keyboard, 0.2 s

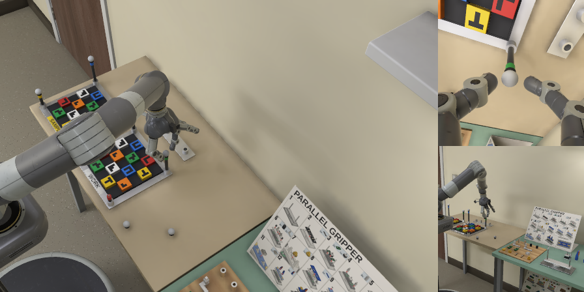R -108 1338 999, 13 99 -11, 61 1 79, 34, tips 0 -30 176, 30 123 159, 0 27 178, -30 122 159. Base. Camera 1476, 4 79 61, 100 -5 0

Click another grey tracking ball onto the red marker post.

> r15 s7 e1 index 0 1 -1 ring 0 1 0
